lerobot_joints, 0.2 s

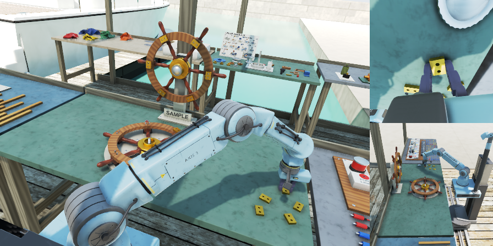R joints 37 62 -10 61 -8 68 -76, 561 -442 14, 0 0 -100, 18 -98 0, 25. Torso joints 525. Base. Camera -251 -288 651, 84 26 -48, 34 -94 8
{"j1.pos": 36.7, "j2.pos": 61.5, "j3.pos": -10.3, "j4.pos": 61.5, "j5.pos": -7.7, "j6.pos": 67.6, "j7.pos": -76.3, "grip.pos": 34, "t1.pos": 525.2, "forward.pos": 0.0, "left.pos": 0.0, "turn_left.pos": 0.0}

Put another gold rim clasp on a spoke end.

{"j1.pos": 36.5, "j2.pos": 60.1, "j3.pos": -10.4, "j4.pos": 61.8, "j5.pos": -8.3, "j6.pos": 69.0, "j7.pos": -76.6, "grip.pos": 0, "t1.pos": 525.2, "forward.pos": 0.0, "left.pos": -0.1, "turn_left.pos": 0.0}
